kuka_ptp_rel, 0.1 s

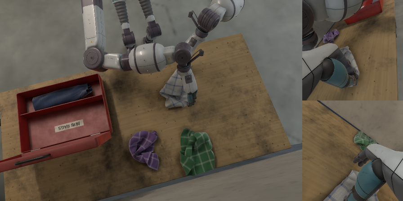R joints 109 17 -71 95 39 -95 70, 822 88 857, -1 -1 -100, 100 -8 0, 119, tips 21 -13 152, 30 130 153, 6 130 155. L joints 98 59 -56 125 80 -68 6, 636 144 879, 1 0 -100, -57 82 -1, 0, tips 20 -51 154, 30 -61 154, 5 -65 155. Torso joints 288. Base. Camera 1165 -187 2020, -29 6 -96, 30 95 -4

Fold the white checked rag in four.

R: PTP_REL {A1 0.05, A2 -0.41, A3 0.07, A4 -0.32, A5 0.13, A6 -0.98, A7 0.69}
R: GRIP(117.3)
R: SET_thumb({thumb_x -0.1, thumb_y 3.2, thumb_z 1.0})
R: SET_index({index_x 0.0, index_y -4.0, index_z 0.0})
R: SET_middle({middle_x 0.1, middle_y -4.4, middle_z 0.1})
